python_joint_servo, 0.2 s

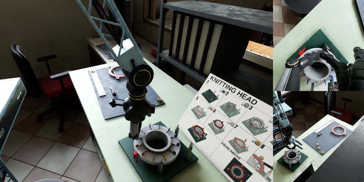R joints 16 33 11 120 -13 28 -56, 610 -63 101, 0 0 -100, 49 87 0, 7, tips 0 -16 175, 30 113 166, 0 14 178, -30 114 166. Torso joints 580. Base. Camera 476 -516 632, 23 79 -57, 96 -28 0
arm.servo_j([0.276, 0.575, 0.192, 2.100, -0.222, 0.486, -0.970])
arm.gripper.move(0.007)
arm.move_thumb(0.000, -0.016, 0.175)
arm.move_index(0.030, 0.113, 0.166)
arm.move_middle(0.000, 0.014, 0.178)
arm.move_ring(-0.030, 0.114, 0.166)
torso.move(0.580)
base.move(0.000, 0.000, 0.000)

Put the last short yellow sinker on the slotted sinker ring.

arm.servo_j([0.293, 0.520, 0.215, 2.096, -0.203, 0.546, -0.985])
arm.gripper.move(0.008)
arm.move_index(0.030, 0.123, 0.158)
arm.move_middle(0.000, 0.013, 0.178)
arm.move_ring(-0.030, 0.123, 0.158)
